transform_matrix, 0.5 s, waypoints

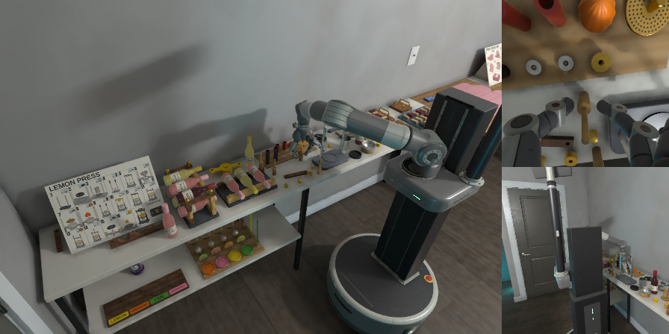R 220 -563 847, -3 0 -100, -98 17 3, 35, tips 0 -30 176, 30 124 157, 0 28 178, -30 125 157. Base. Camera 1191 566 1906, -39 -68 -62, -86 50 -1
matrix: -0.171 -0.985 -0.035 0.220 -0.985 0.171 0.003 -0.563 0.003 0.035 -0.999 0.847; gripper: 0.035; thumb: 0.000 -0.030 0.176; index: 0.030 0.124 0.157; middle: 0.000 0.028 0.178; ring: -0.030 0.125 0.157
base: 0.000 0.000 0.000

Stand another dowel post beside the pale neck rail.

matrix: -0.172 -0.985 -0.035 0.220 -0.985 0.172 0.000 -0.562 0.006 0.034 -0.999 0.845; gripper: 0.014; thumb: 0.000 -0.019 0.176; middle: 0.000 0.017 0.178
